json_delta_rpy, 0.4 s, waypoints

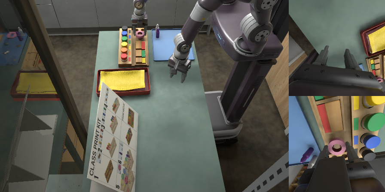R 521 -257 55, 0 1 -100, 100 -7 0, 55. L 379 222 170, -1 0 -100, 78 -63 -1, 50. Base. Camera 620 1000 1120, -6 -58 -81, -99 10 0

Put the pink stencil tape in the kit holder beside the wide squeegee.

{"right": {"position": {"x": 0.7, "y": -0.1, "z": -8.9}, "rotation": {"roll": 0.0, "pitch": -0.1, "yaw": 0.0}, "grip": 0.54}, "left": {"position": {"x": -0.1, "y": -0.1, "z": 0.0}}, "base": {"forward": -0.1, "left": 0.0, "turn_left": 0.0}}
